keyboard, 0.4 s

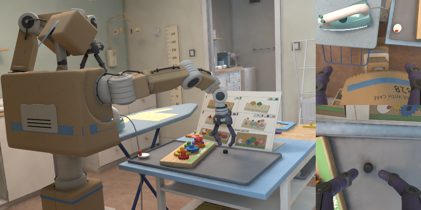R 283 435 1520, 8 99 9, 78 0 -63, 35, tips 0 -26 146, 0 25 147. L -308 76 1565, 0 100 0, 86 0 -51, 126, tips 0 75 146, 0 -74 147. Base. Camera 489, -1 15 99, 100 7 0

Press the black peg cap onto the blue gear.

R> a1 f26 w1 x9 thumb 0 4 0 index 0 -4 0
